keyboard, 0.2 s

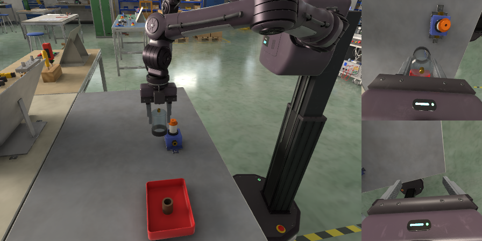R -51 275 1190, 0 100 0, -2 0 100, 110. L -65 369 634, -1 100 0, 99 1 16, 50. Camera 1400, 1 51 86, 100 -2 0

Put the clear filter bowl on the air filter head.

L> d10 r16 w23 q24 x10
